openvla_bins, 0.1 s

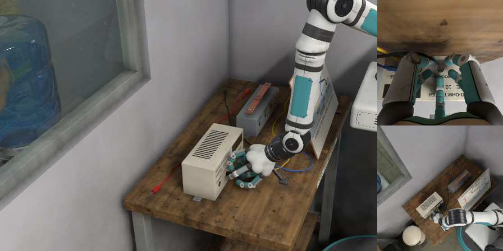R 156 154 1720, -63 45 63, -78 -32 -54, 39, tips 0 -28 146, 26 -8 146, 16 22 146, -16 22 146, -26 -9 146. Base. Camera 1069, -5 -86 -51

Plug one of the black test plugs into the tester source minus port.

129 127 128 128 128 128 75 128 128 128 128 128 128 128 127 128 128 128 128 128 128 128 128 128 128
